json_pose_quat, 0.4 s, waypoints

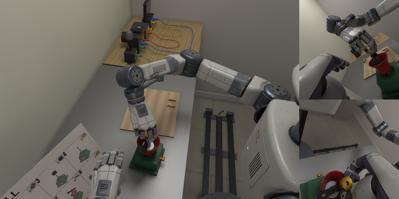R 489 -24 190, 0 0 -100, -62 79 0, 27, tips 15 25 124, 23 69 125, 7 66 125, -10 40 66, -21 39 60. L 539 150 203, 10 -57 -82, -15 81 -57, 96, tips 15 12 123, 21 -106 124, 4 -106 125, -13 -107 122, -28 -104 102. Base. Camera 375 408 835, 17 -67 -72, -97 -24 0
{"right": {"position": [0.489, -0.024, 0.190], "rotation": [0.002, 0.327, -0.945, -0.001], "gripper": 0.027, "thumb": [0.015, 0.025, 0.124], "index": [0.023, 0.069, 0.125], "middle": [0.007, 0.066, 0.125], "ring": [-0.010, 0.040, 0.066], "little": [-0.021, 0.039, 0.060]}, "left": {"position": [0.539, 0.150, 0.203], "rotation": [0.027, -0.086, 0.950, -0.300], "gripper": 0.096, "thumb": [0.015, 0.012, 0.123], "index": [0.021, -0.106, 0.124], "middle": [0.004, -0.106, 0.125], "ring": [-0.013, -0.107, 0.122], "little": [-0.028, -0.104, 0.102]}, "base": [0.000, 0.000, 0.000]}

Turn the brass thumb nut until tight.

{"right": {"position": [0.488, -0.026, 0.191], "rotation": [0.000, -0.074, -0.997, 0.003], "gripper": 0.023, "thumb": [0.015, 0.026, 0.124], "index": [0.023, 0.066, 0.125], "middle": [0.007, 0.064, 0.125], "little": [-0.021, 0.039, 0.059]}, "left": {"position": [0.538, 0.150, 0.204]}, "base": [0.000, -0.001, 0.000]}
